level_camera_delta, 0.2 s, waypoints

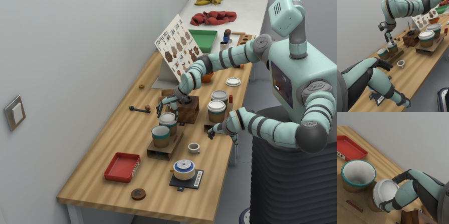R -69 1057 1624, -6 99 -11, -93 -2 37, 65, tips 13 4 105, 18 82 106, 4 82 105. L 146 1021 1390, 18 94 29, 84 0 -54, 81, tips 12 11 103, 18 -89 104, 3 -90 105. Base. Camera 1182, -3 54 84, 100 6 0

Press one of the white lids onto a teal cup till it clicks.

R499494500500500499485t501513500i500497501m501493501 L498500500500500500500t500500500i500499500m500499500 B500500500
